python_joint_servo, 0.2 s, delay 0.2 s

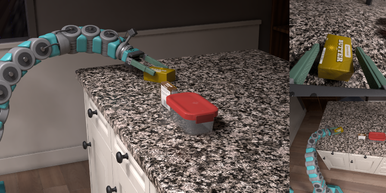R joints -8 8 -5 15 -58 23 -109, 728 -93 947, 57 -75 -32, -78 -63 8, 80. Torso joints 209. Camera 167 -1603 1409, 30 90 -33, 95 -33 -3
arm.servo_j([-0.142, 0.144, -0.091, 0.254, -1.005, 0.408, -1.909])
arm.gripper.move(0.080)
torso.move(0.209)

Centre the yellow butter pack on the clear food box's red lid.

arm.servo_j([-0.125, 0.153, -0.084, 0.247, -0.998, 0.407, -1.837])
